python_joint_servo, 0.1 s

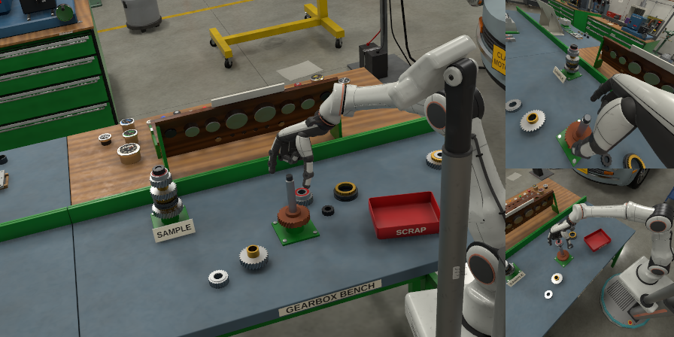R joints -27 20 93 28 46 -45, 585 418 206, -22 26 -94, 76 65 1, 78, tips 21 -1 176, 21 134 178, 9 62 105, -14 57 94, -31 56 84. Torso joints 516. Base. Camera -1033 523 1249, 85 0 -53, -8 -99 -12
arm.servo_j([-0.467, 0.345, 1.621, 0.486, 0.803, -0.778])
arm.gripper.move(0.078)
arm.move_thumb(0.021, -0.001, 0.176)
arm.move_index(0.021, 0.134, 0.178)
arm.move_middle(0.009, 0.062, 0.105)
arm.move_ring(-0.014, 0.057, 0.094)
arm.move_little(-0.031, 0.056, 0.084)
torso.move(0.516)
base.move(0.000, 0.000, 0.000)

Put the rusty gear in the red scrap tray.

arm.servo_j([-0.465, 0.400, 1.688, 0.635, 0.697, -0.892])
arm.gripper.move(0.077)
arm.move_middle(0.008, 0.063, 0.105)
arm.move_little(-0.030, 0.056, 0.084)
